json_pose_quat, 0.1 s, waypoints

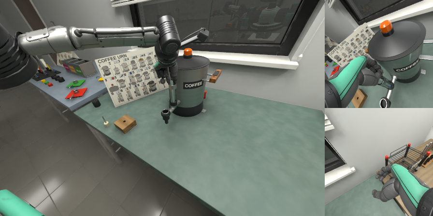R 624 -376 1135, 54 35 -77, 43 -90 -11, 35, tips 15 22 125, 24 71 126, 7 72 125, -10 40 66, -21 39 60. L 633 159 947, 9 -9 -99, -84 -54 -3, 0, tips 26 -57 116, 23 -62 125, 5 -53 123, -10 -42 56, -22 -41 51. Base. Head 20 24. Camera 209 32 1179, 71 31 -63, 33 -94 -9
{"right": {"position": [0.624, -0.376, 1.135], "rotation": [0.124, -0.921, -0.189, -0.316], "gripper": 0.035, "thumb": [0.015, 0.022, 0.125], "index": [0.024, 0.071, 0.126], "middle": [0.007, 0.072, 0.125], "ring": [-0.010, 0.040, 0.066], "little": [-0.021, 0.039, 0.060]}, "left": {"position": [0.633, 0.159, 0.947], "rotation": [0.017, 0.877, -0.477, 0.062], "gripper": 0.000, "thumb": [0.026, -0.057, 0.116], "index": [0.023, -0.062, 0.125], "middle": [0.005, -0.053, 0.123], "ring": [-0.010, -0.042, 0.056], "little": [-0.022, -0.041, 0.051]}, "base": [0.000, 0.000, 0.000], "head": [0.349, 0.424]}

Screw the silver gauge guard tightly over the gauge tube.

{"right": {"position": [0.623, -0.376, 1.135], "rotation": [0.125, -0.921, -0.189, -0.317], "ring": [-0.009, 0.041, 0.066]}, "left": {"position": [0.631, 0.156, 0.946], "rotation": [0.014, 0.917, -0.395, 0.060], "thumb": [0.021, -0.074, 0.104], "index": [0.020, -0.041, 0.117], "middle": [0.005, -0.040, 0.114], "ring": [-0.010, -0.043, 0.056], "little": [-0.021, -0.041, 0.051]}, "head": [0.345, 0.426]}
